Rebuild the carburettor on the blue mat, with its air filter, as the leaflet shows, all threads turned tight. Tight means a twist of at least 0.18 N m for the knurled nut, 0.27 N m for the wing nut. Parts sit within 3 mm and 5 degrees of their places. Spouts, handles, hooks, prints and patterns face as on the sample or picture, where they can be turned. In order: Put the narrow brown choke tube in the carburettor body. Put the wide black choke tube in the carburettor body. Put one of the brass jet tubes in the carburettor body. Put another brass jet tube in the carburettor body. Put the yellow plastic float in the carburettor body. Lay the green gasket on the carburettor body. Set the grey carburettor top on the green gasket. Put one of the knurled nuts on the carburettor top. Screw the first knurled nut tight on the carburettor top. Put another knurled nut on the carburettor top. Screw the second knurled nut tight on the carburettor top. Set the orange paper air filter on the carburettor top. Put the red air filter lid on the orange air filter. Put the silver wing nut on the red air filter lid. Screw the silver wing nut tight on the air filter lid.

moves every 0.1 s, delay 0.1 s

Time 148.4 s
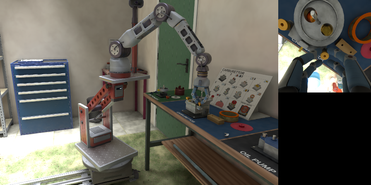C514 R594590554501600500597499474013t518486647i518515647m482515646r482486647e539461592

R500500500500438500500
R500500500500438500500
R500500500500437500500
R500500500500437500500
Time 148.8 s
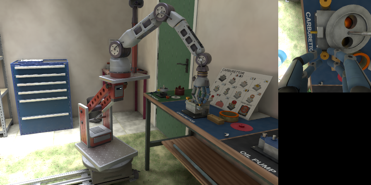C514 R594590554501600500580500560013t518486647i518514646m482515646r482486647e539461592

R501500500499438500500
R501500500499438500500
R500500500500438500500
R500501500500438500500t500502500i500499500m500499500r500502500
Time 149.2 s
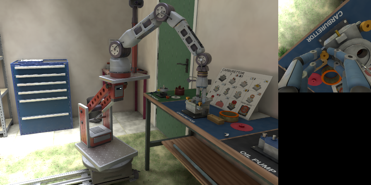C514 R595590554501600500503500600013t518486647i518514646m482515646r482486647e539461592

R500504500500438500500t500505500i500495500m500495500r500505500
R500507501500442500500t500505500r500505500
R500505500500462500500t500505500i500495500m500495500r500505500
R500502500t500505500i500495500m500497501r500505500
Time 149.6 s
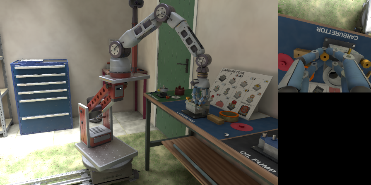C514 R595592554500600500433500575003t518491647i518510647m482509646r482491647e539462591

Rt500505500i500495500m500497501r500505500
Rt500502500i500499500m500498500r500502500
R500500500500504500500t500509496i500486494m500487494r500514494
R500500500500525500500t500516491i500476487m500477487r500523487
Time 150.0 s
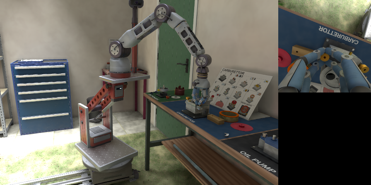C514 R595592554501600500433500574000t519494647i518507647m482507647r482494647e540462591

R500500500500548500500t500517491i500475486m500477487r500524486
R500500500500559500500i500477487r500523487
R500499500500562500500t500518490i500474485m500475485r500525485
R500499500500562500500t500520489i500471483m500472483r500528483
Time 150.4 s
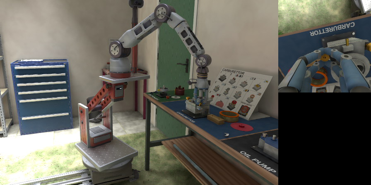C514 R595592554501600500504500600000t519496646i518506646m482506646r482495646e540462591

R500500500500562500500t500521487i500469480m500470481r500531480
R500500500500562500500
R500499500500563500500
R500499500500563500500r500530480
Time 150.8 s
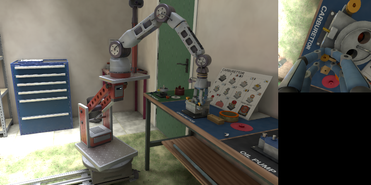C514 R595592554500600499581500559000t519496646i518506646m482506646r482496646e540462591

R500500500500562500500
R500500500500562500500
R500499500500562500500
R500499500500563499500
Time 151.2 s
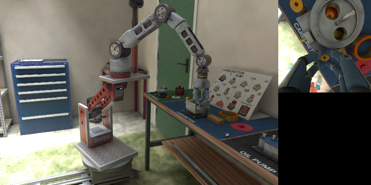C514 R594592554500600499597500474000t519496646i518506646m482506646r482496646e540463591

R500499500500563499500
R500499500500562500500
R500500500500562500500
R500500500500562500500
